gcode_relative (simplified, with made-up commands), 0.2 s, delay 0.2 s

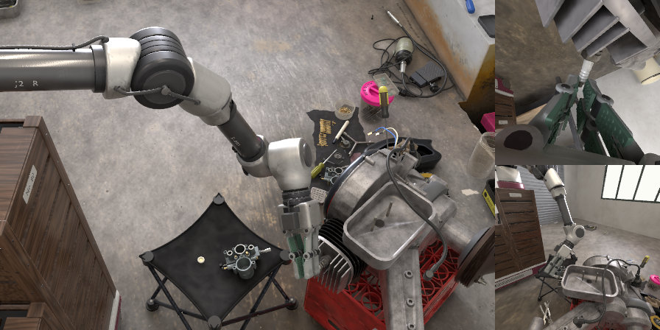R 257 -755 500, -76 -14 -63, -29 -80 52, 10. Camera -320 -636 1564, 63 1 -77, 0 -100 -1

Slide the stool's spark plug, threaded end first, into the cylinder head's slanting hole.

G91 G1 X2.4 Y0.1 Z1.6 A0.0 B0.0 C0.0 S0.3
